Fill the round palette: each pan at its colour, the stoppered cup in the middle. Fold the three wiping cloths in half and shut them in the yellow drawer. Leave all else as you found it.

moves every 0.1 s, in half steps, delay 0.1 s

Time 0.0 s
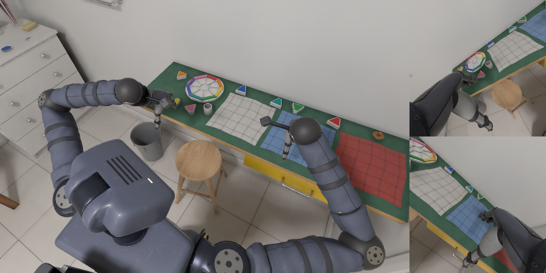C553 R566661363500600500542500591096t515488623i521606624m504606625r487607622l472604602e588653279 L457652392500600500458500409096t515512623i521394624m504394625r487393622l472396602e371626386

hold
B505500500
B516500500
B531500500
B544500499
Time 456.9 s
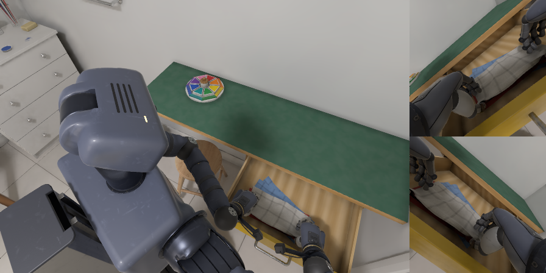C553 R575717302501598518540483590024t515527624i521566625m504566625r488567622l473569609e555629207 L534718327515598509439516422025t515473625i521433625m504433625r487433622l472431609e474681374

R502460504 L503458507503500499500e573394530
R505458508503500499500 L504460512503498499500e554408520
R504458509 L504458509e538426515
R505458510501500498500 L505458510502500501500e527440513
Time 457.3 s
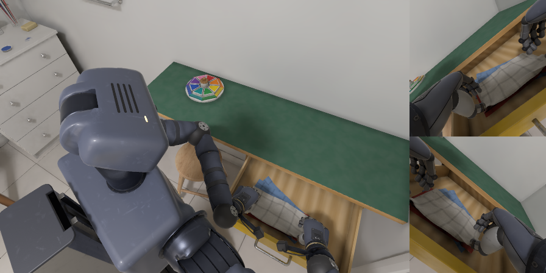C553 R575709303502598519540482590024t515527624i521566625m504566625r488567622l473569609e555620207 L535709327517598511440519423025t515473625i521433625m504433625r487433622l472431609e488662379

R507460511501500498500 L507458511e519450512
R509460513 L509460515501500498500e513454513
R509460515 L509460515501500498500e510458514
R508462517503500499500 L509462515e509462513
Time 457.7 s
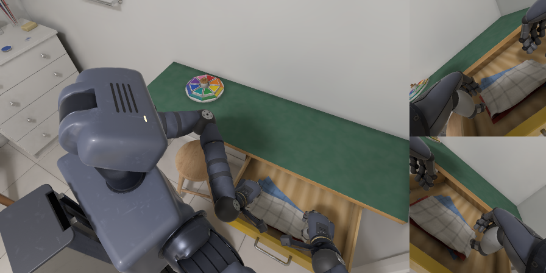C553 R576701305503598520539480590024t515527624i521566625m504566625r488567622l473569609e556614208 L536701329517598511439519423025t515473625i521433625m504433625r487433622l472431609e492651382

R508466514 L508466514e505470510
R507470511 L507472511503500499500e504476509
R505480508 L505478508e503482507
R504488505 L502488504e501488506
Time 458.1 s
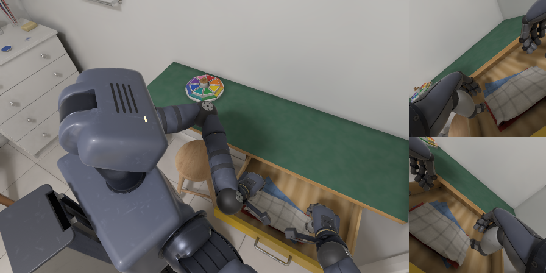C553 R578692308503598521539479590024t515527624i521566625m504566625r488567622l473569609e556608209 L538693333517598512440521423025t515473625i521433625m504433625r487433622l472431609e494644384

L501494503
hold
hold
hold
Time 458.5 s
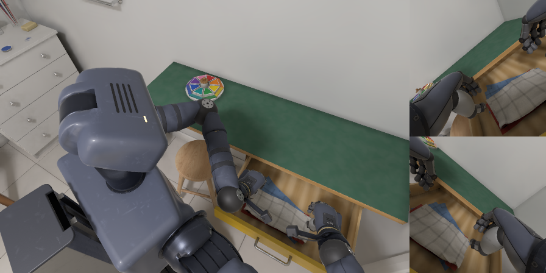C553 R579691309503598521539479590024t515527624i521566625m504566625r488567622l473569609e556606210 L538691333517598513440521423025t515473625i521433625m504433625r487433622l472431609e494642385

R496500495504500498500t500499500i500501500m500501500r500501500l500501500 L497500508
R492502490508502495500 L495498516
R487504487509504494500 L491496522497500501500
R484506485510504492500 L488496526
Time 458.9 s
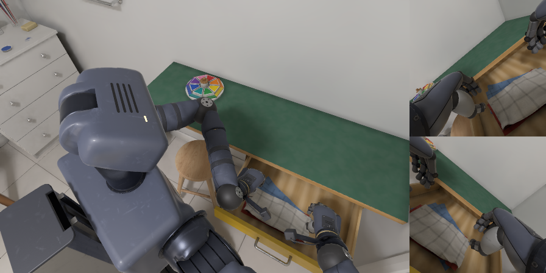C553 R578691307506597525540475588025t515527624i521567625m504567625r488568622l473570609e554609207 L538691336517598513440521423025t515473625i521433625m504433625r487433622l472431609e493642386

R482506484513504491500 L487498527
R482506484513504491500 L488496530499500502500e479510529
R481508481513504491500 L486494534
R479510477514504490500 L484496537499500502500e479488537
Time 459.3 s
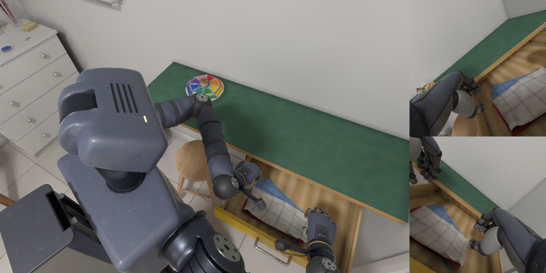C553 R575692305512594532541466585026t515527624i521567625m504567625r488568622l473570609e549613202 L535690341517598511439519423025t515473625i521433625m504433625r487433622l472431609e489643393

R477510476516506489500e474508481 L484496540e481470538
R474510474516506489500 L484496540499500502500e479470537
R469512474516506489500 L484494540e474476541
R468512472516506489500 L483494541497500501500
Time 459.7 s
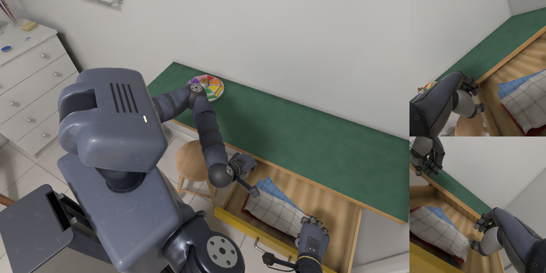C553 R571694300520589542541453578026t515527624i521567625m504567625r488568622l473570609e543615197 L532689349516598511439518423025t515473625i521433625m504433625r487433622l472431609e484639401

R466512471515504491500 L483494541497500501500
R464510470513504491500 L483494541499500502500
R463512469511506493500 L484494540499500502500
R463512469511506493500 L484496540499500502500
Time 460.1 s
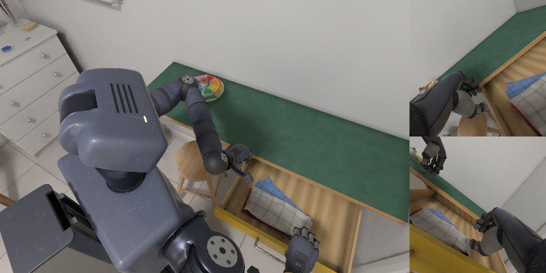C553 R563696293530581551540441570026t515527624i521567625m504567625r488568622l473570609e541615196 L528688359515598509439516423025t515473625i521433625m504433625r487433622l472431609e477636409

R463512472509504494500 L483496539496500502500
R465512473508504495500 L483496541e459482535
R465512473508504495500 L483494541
R463514472508504495500e524516515 L483494541499500502500
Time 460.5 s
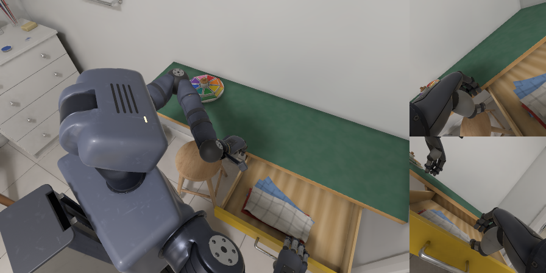C553 R555698287535575556540434564026t515527624i521567625m504567625r488568622l473570609e543616197 L524687368514599507439514422025t515473625i521433625m504433625r487433622l472431609e469634416

R464516475507502497500e530522524 L483494539
R466524483 L483494541499500502500
R469532492 L483496541499500502500
R476536501497498501500 L484496540497500501500
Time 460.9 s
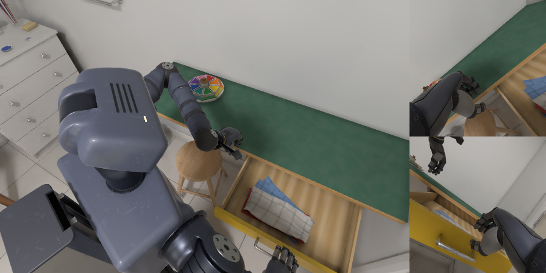C553 R548702283537572558540431561026t515527624i521567625m504567625r488568622l473570609e549620201 L521686375513599506438513422025t515473625i521433625m504433625r487433622l472431609e459631422

R481540504494496501500 L484494540497500501500
R484538506493496503500 L485494538499500502500
R484534506494496506500 L485496535499500502500
R487526506495496504500 L488498526499500502500
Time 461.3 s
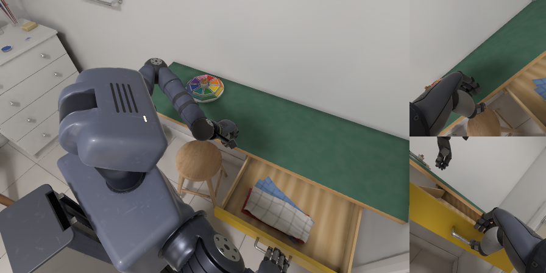C553 R543711283535575557539434564026t515527624i521567625m504567625r488568622l473570609e553629205 L517685385512599505438511422025t515473625i521433625m504433625r487433622l472431609e449629427

R492518505 L491498518
R496510502497500501500 L496498510
hold
hold
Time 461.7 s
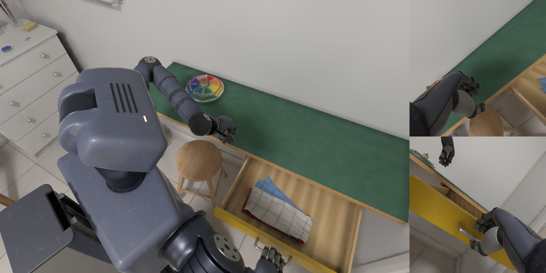C553 R541714284533577555539436566026t515527624i521567625m504567625r488568622l473570609e554633207 L515684388512599504438510422025t515473625i521433625m504433625r487433622l472431609e443628429

hold
R502504501
R504508505
R507512511
R508516514
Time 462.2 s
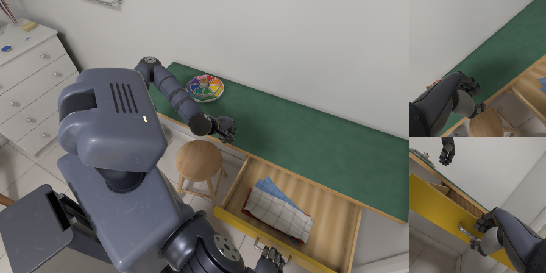C553 R542715285533577555539436566026t515527624i521567625m504567625r488568622l473570609e555633207 L516684388512599504438511422025t515473625i521433625m504433625r487433622l472431609e444628429

R508518514
R507516511
R506512509
R504508505
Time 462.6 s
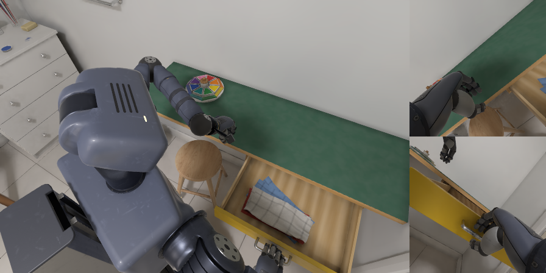C553 R543719287533577555539436566026t515527624i521567625m504567625r488568622l473570609e556637209 L516684388512599504438511422025t515473625i521433625m504433625r487433622l472431609e444628429

R501504503
hold
hold
Rt500504500i500495500m500496500r500494500l500495500
hold
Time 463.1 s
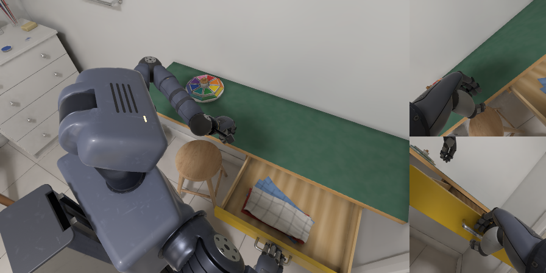C553 R544720288533577555539436566025t515527624i521567625m504567625r488568622l473570609e556638210 L516684388512599504438511422025t515473625i521433625m504433625r487433622l472431609e444628429

Ri500495500m500496500r500494500l500495500
Rt500503500i500495500m500496500r500494500l500495500
Rt500503500i500495500m500496500r500494500l500495500
Ri500494500m500496500r500494500l500495500
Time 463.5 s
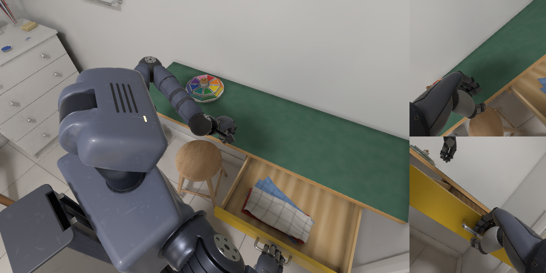C553 R544720288533577555539436566016t515531624i521561626m504562625r488560622l473563609e556638210 L516684388512599504438510422025t515473625i521433625m504433625r487433622l472431609e444628429

Rt499503500i500494499m500496500r500494500l500495500
Rt499503500i500494499m500496500r500495499l500495500
R500500500t500504500i500495500m500495500r500499499l500495500
Rt500504500i500498500m500495500
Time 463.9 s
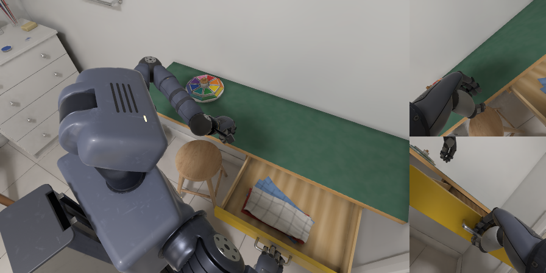C553 R544720288533577555539436566005t515534624i521553625m504556625r487554622l473556609e556638210 L516684388512599504438510422025t515473625i521433625m504433625r487433622l472431609e444628429

Rt500499500i500501500m500495500
Rt501511496i499493497m500498498r501497499l500496500
Rt503524490i499486494m500496497r501496498
Rt504533484i499481491m501494495r501494498
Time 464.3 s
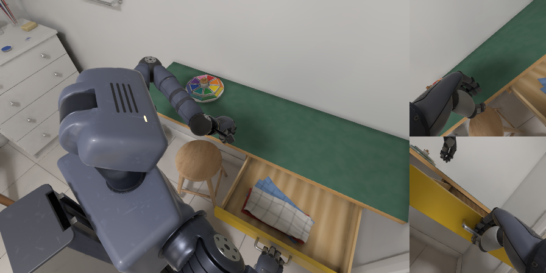C553 R544720288533577555539436566000t515537624i521552625m504552625r488554622l473552610e557638210 L516684388511599504438510422025t515473625i521433625m504433625r487433622l472431609e444628429

Rl501497499
Rm500494497
hold
Ri500483492
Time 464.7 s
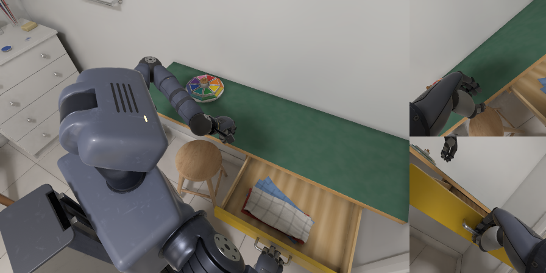C553 R544720288533577555538436566000t515538623i519550625m504551624r488553622l473552610e557639210 L516684388511599504438510422025t515473625i521433625m504433625r487433622l472431609e444628429

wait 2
R501498503
R503498507
R508496514
R512496522m501497498r500496498l501497499
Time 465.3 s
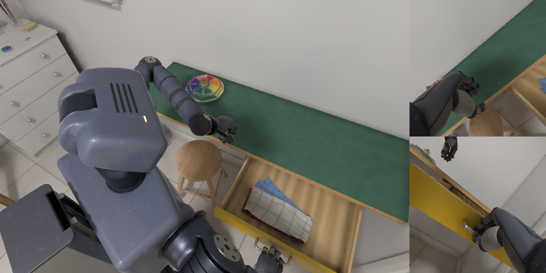C553 R544720289534577555538436566000t515538623i521549624m504550623r488552621l473551609e557639210 L516684388512599504438511422025t515473625i521433625m504433625r487433622l472431609e444628429

R517496530
R521496534
R520496536
R521496534i499485493m500497499
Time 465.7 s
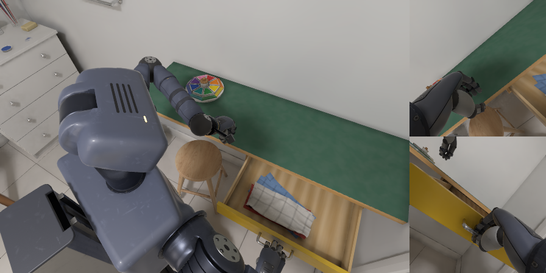C553 R547720293534577555539436566000t515538623i521549624m504550623r487552621l473551609e558640212 L516684388512599504438511422025t515473625i521433625m504433625r487433622l472431609e444628429

R521496534
R521496534
R521496534
R519496533
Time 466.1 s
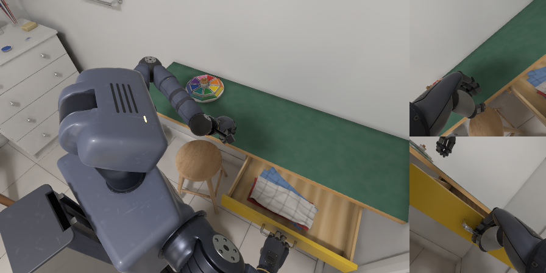C553 R552720301533577555538436566000t515538623i519549624m504550624r487552621l473551609e559641214 L516684388512599504438511422025t515473625i521433625m504433625r487433622l472431609e444628429

R519496533
R519496533
R521496534
R519496533
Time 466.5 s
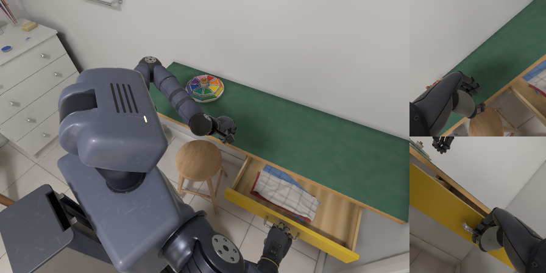C553 R556720309534577555538436566000t515538623i519549624m504550624r487552621l472551609e561643217 L516684388512599504438511422025t515473625i521433625m504433625r487433622l472431609e444628429

R519496533
R519496533
R519496533
R519496533m500499499l502497499
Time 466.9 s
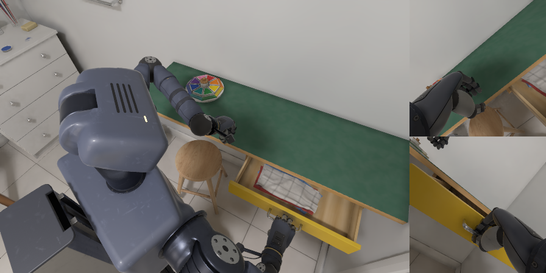C553 R561720316533577555538436566000t515538623i519549624m504550624r487552621l472551609e563645221 L516684388511599504438511422025t515473625i521433625m504433625r487433622l472431609e444628429

R519496533
R519496533
R519496533
R519496533
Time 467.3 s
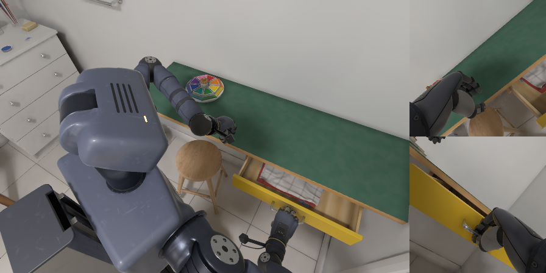C553 R565720323533577555538436566000t515538623i519549624m504550624r487552621l473551609e564648224 L516684388511599504438511422025t515473625i521433625m504433625r487433622l472431609e444628429

R519496533
R519496533
R519496533e513502525
R519496533
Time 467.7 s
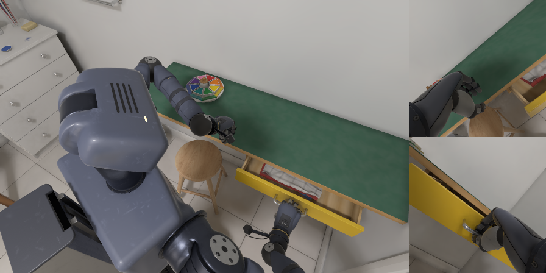C553 R569720329534577555538436566000t515538623i519549624m504550624r487552621l473551609e566650229 L516684388511599504438510422025t515473625i521433625m504433625r487433622l472431609e444628429

R519496533
R519496533
R517496532
R517496530
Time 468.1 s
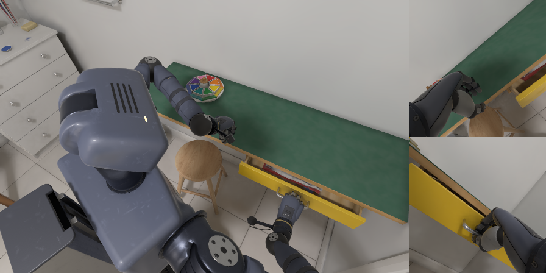C553 R573720337533577555538436566000t515538623i519549624m504550624r487552621l473551609e568651234 L516684388511599504438510422025t515473625i521433625m504433625r487433622l472431609e444628429

R513496525
R510496521
R508496514
R504496509
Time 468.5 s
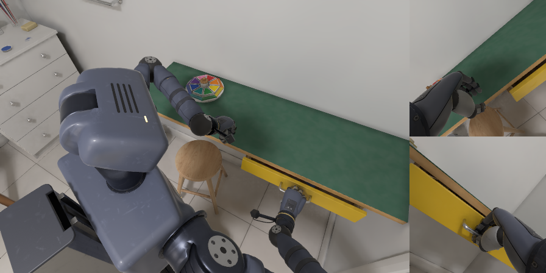C553 R576720342534577555538436566000t515538623i519549624m504550624r487552621l473551609e569652238 L516684388511599504438510422025t515473625i521433625m504433625r487433622l472431609e444628429

hold
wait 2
R499496502t503532484m500499500r500497499l501496498
R501496503
R501496506
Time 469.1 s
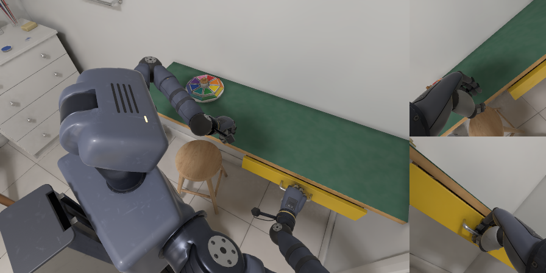C553 R577720344534577555538436566000t514538623i519549624m504550624r487552621l472551609e569652239 L516684388511599504438510422025t515473625i521433625m504433625r487433622l472431609e444628429

R503496507r501497499
R504496505l502496498
R502496504
R502496504
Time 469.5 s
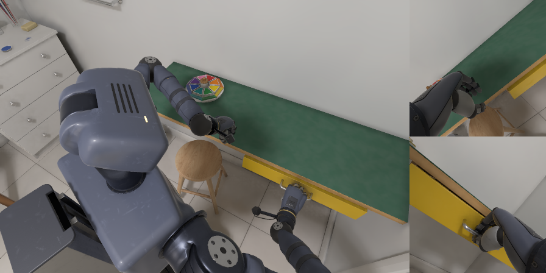C553 R578720345533577555538436566000t514538623i519549624m504550624r487552622l472551609e570653239 L516684388511599504438510422025t515473625i521433625m504433625r487433622l472431609e444628429

R504496505
R503496507
R501496506
R502496504l503496499
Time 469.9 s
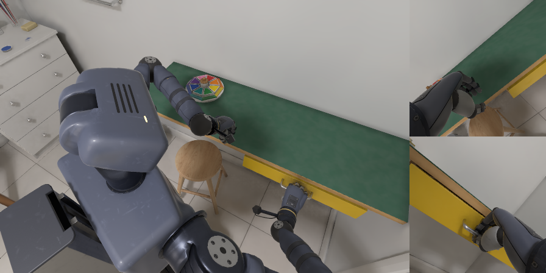C553 R579721346533577555538436566000t514538623i519549624m504550624r487552622l472551609e570653240 L516684388511599504438510422025t515473625i521433625m504433625r487433622l472431609e444628429

R502496504
R503496507
R503496507
R501496506m500500499
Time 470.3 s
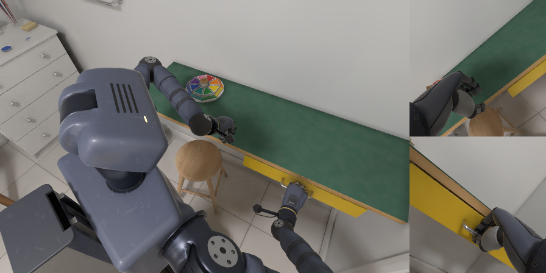C553 R579720347533577555538436566000t514538623i519549625m504550624r487552622l472551609e570653241 L516684388511599504438510422025t515473625i521433625m504433625r487433622l472431609e444628429

R502496504
R502496504
R503496507l502496498
Rt504532484m500500501e505494508
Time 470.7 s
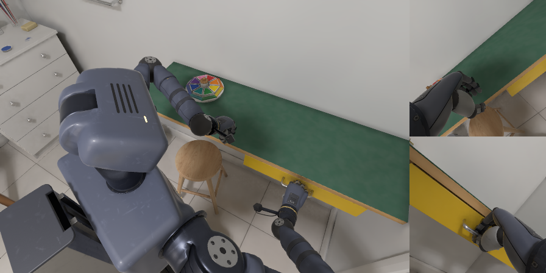C553 R580720348533577555539436566000t514538623i519549624m504551624r487552622l472551609e570653242 L516684388511599504438510422025t515473625i521433625m504433625r487433622l472431609e444628429

R500500500500500500500m500495497
R500498500t504532484i501486493e497502493
hold
Ri501486493m501498499
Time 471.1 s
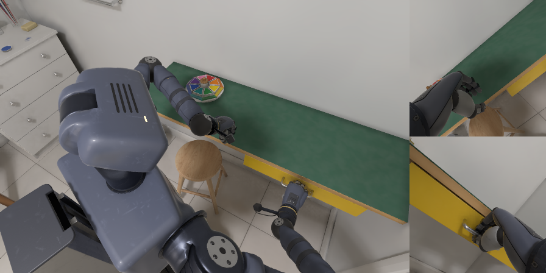C553 R580721348534576555538436566000t514538623i519548624m504549623r487551621l472550609e570653242 L516684388512599504438510422025t515473625i521433625m504433625r487433622l472431609e444628429

Ri501485493
Ri501486493
R500500500500500500500i500488494m500497498
Rt504532484i499490495
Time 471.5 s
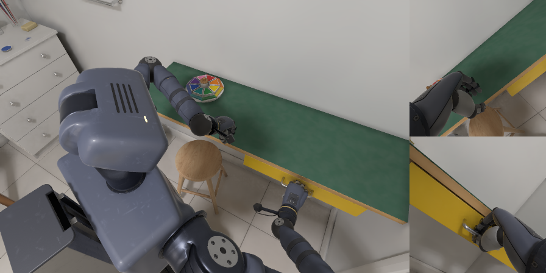C553 R580721348534576555538436566000t514538623i521548624m505549623r487551621l472550609e570654242 L516684388511599504438510422025t515473625i521433625m504433625r487433622l472431609e444628429

hold
hold
Rt504530486i499489495m500498499
Rt502515495i500495498m500499500r500499500l501498499
Rt500499500i501500500m500501500r500501500l500501500
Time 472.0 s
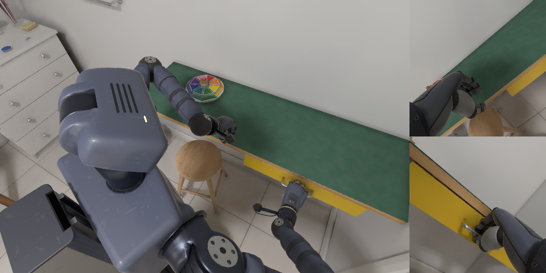C553 R580721348535576555537435567000t514538623i520549624m504549623r487551621l472551609e570654242 L516684388512599504438511422025t515473625i521433625m504433625r487433622l472431609e444628429

Rt500499500i501501500m500502500r500502500l500502500
Rt500498500i500503500m500503500r500503500
Rt500498499i500504500m500504500r500504500l500504500
Rt500493500i501512501m500511501r500508499l500513500
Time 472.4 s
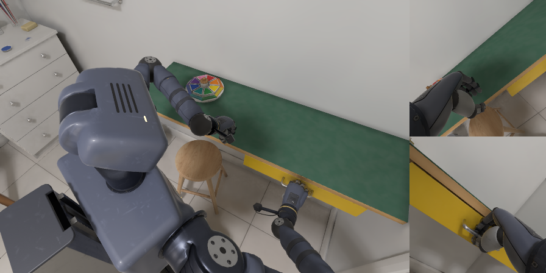C553 R580720348534576555538435566000t514535624i520550624m504550623r487552621l472552608e570654242 L516684388512599504438510422025t515473625i521433625m504433625r487433622l472431609e444628429

Rt501486500i501517501m500515502r500513500l500518501
Rt501490501i501515501m500514502
R498500499t501496500m500511501r500510501l501509500
Rm500510502
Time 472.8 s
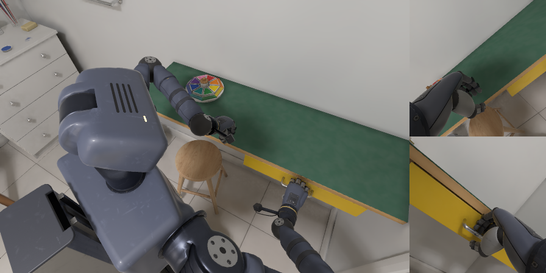C553 R580721348534576555538436566024t515525624i521565625m504561624r487564621l472567609e570654242 L516684388512599504438511422025t515473625i521433625m504433625r487433622l472431609e444628429

Rt500501500m500511502r500503500
Rm500511502
Rm500512503
Rm500512503
Rm499512503
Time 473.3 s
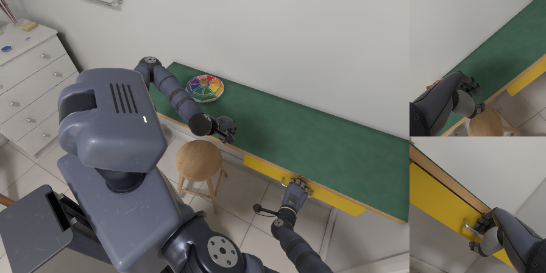C553 R579721347534577555538436566030t515523624i521570625m504567624r487571622l473573609e570654241 L516684388512599504438511422025t515473625i521433625m504433625r487433622l472431609e444628429

Rm499513502
hold
Rm500513502
Rm500513503
R502490504m500514503
R500484500502500501500
R496476495502500504500m500513502
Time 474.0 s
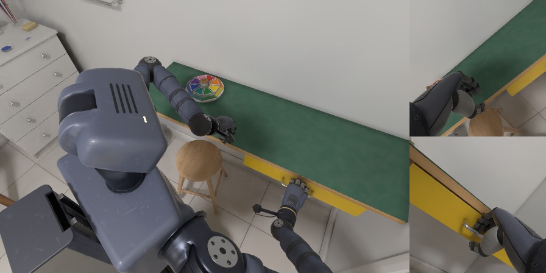C553 R579721347534577555538436566031t515523624i521570625m504569625r487571622l473573609e570653241 L516684388512599504438511422025t515473625i521433625m504433625r487433622l472431609e444628429

R491470487
R488468481
R486468477m500503500
R487472473m500493499
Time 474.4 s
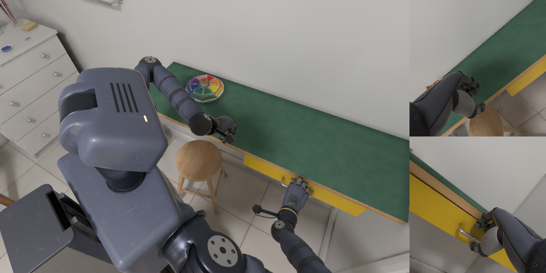C553 R577715345533576556539436566037t515523624i521570625m504581627r487571622l473573609e569650237 L516684388512599504438510422025t515473625i521433625m504433625r487433622l472431609e444628429

R486474470499500502500m500490498
R487478468496500502500m500492498
R487480468m500496499
R487480468498500503500m500498500
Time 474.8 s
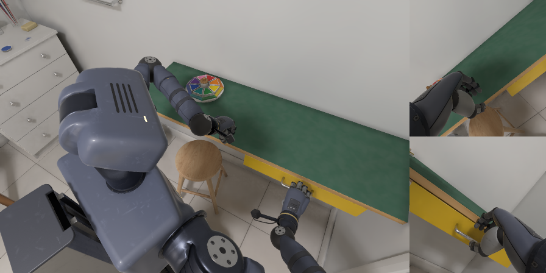C553 R575709338532577554540437566033t515523624i521570625m504572625r487571622l473573609e568646230 L516684388512599504438510422025t515473625i521433625m504433625r487433622l472431609e444628429

R486482465498500503500
R486482465498500503500
R485482467496500502500
R489482469496500502500
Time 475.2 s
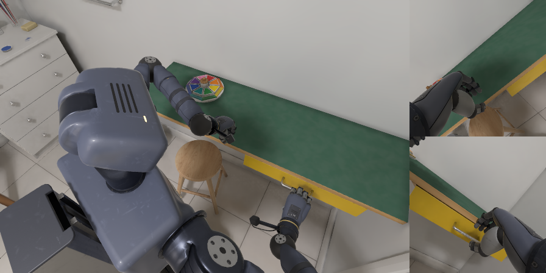C553 R571705330530579553541439568032t515523624i521570625m504570625r487571622l473573609e565641222 L516684388512599504438510422025t515473625i521433625m504433625r487433622l472431609e444628429

R489482472498500503500
R491486477
R494492484499500502500
R496496491
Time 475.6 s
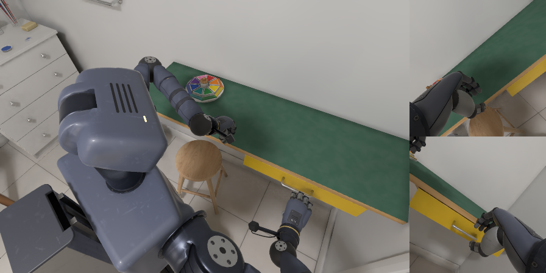C553 R569701324529581551543441568032t515523624i521570625m504570625r487571622l473573609e562636216 L516684388512599504438510422025t515473625i521433625m504433625r487433622l472431609e444628429

hold
R500498500
hold
hold
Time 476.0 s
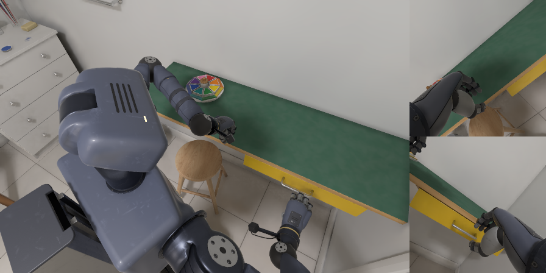C553 R569701324529581551543441569032t515523624i521570625m504570625r487571622l473573609e562635215 L516684388512599504438510422025t515473625i521433625m504433625r487433622l472431609e444628429

hold
hold
hold
hold
